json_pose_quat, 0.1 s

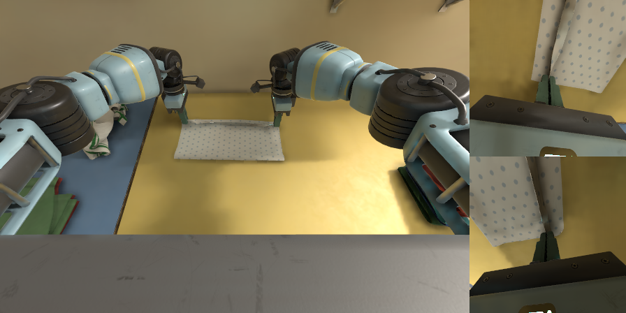R 641 -155 31, -11 -6 -99, 99 -2 -11, 2. L 655 186 31, -10 -4 -99, -100 1 10, 2. Base. Head 0 58. Camera 190 0 516, 53 0 -85, 0 -100 0
{"right": {"position": [0.641, -0.155, 0.031], "rotation": [0.019, -0.711, -0.700, 0.061], "gripper": 0.002}, "left": {"position": [0.655, 0.186, 0.031], "rotation": [0.049, 0.703, -0.709, -0.018], "gripper": 0.002}, "base": [0.000, 0.000, 0.000], "head": [0.000, 1.012]}

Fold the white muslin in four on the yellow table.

{"right": {"position": [0.642, -0.155, 0.025], "gripper": 0.000}, "left": {"position": [0.655, 0.186, 0.025], "gripper": 0.000}}
